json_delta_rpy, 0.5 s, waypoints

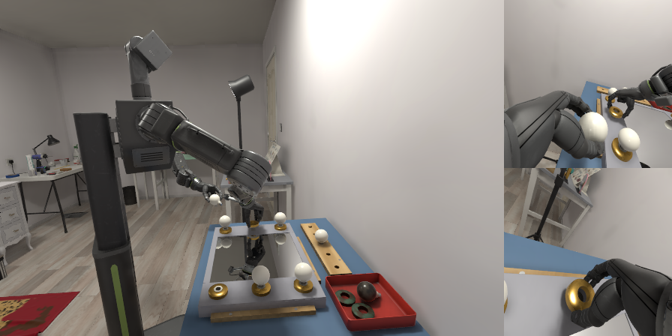R 418 -127 69, 0 0 -100, 91 41 0, 47, tips 13 9 104, 20 70 106, 5 69 105, -9 36 47, -18 35 42. L 314 51 147, -1 -82 -58, -100 1 0, 43, tips 12 -10 104, 20 -66 105, 6 -65 105, -8 -36 47, -18 -35 43. Base. Camera -45 -953 506, 48 85 -20, 87 -50 -4

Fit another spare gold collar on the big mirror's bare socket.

{"right": {"position": {"x": -0.2, "y": 0.3, "z": -1.5}, "rotation": {"roll": 0.0, "pitch": 0.0, "yaw": 0.1}, "grip": 0.40, "thumb": {"thumb_x": 1.4, "thumb_y": 14.7, "thumb_z": -1.8}, "index": {"index_x": -0.9, "index_y": -8.3, "index_z": -0.5}, "middle": {"middle_x": 0.1, "middle_y": -6.3, "middle_z": -1.0}, "ring": {"ring_x": -0.2, "ring_y": 0.2, "ring_z": 0.0}, "little": {"little_x": 0.3, "little_y": 0.0, "little_z": 0.0}}, "left": {"position": {"x": 0.1, "y": 0.0, "z": 0.0}, "grip": 0.35, "thumb": {"thumb_x": 2.0, "thumb_y": -20.0, "thumb_z": -3.0}, "index": {"index_x": -1.2, "index_y": 9.1, "index_z": -1.1}, "middle": {"middle_x": -0.3, "middle_y": 9.6, "middle_z": -2.6}, "ring": {"ring_x": -0.2, "ring_y": 0.6, "ring_z": -0.4}, "little": {"little_x": 0.5, "little_y": 0.8, "little_z": 0.6}}, "base": {"forward": -0.1, "left": 0.0, "turn_left": 0.0}}
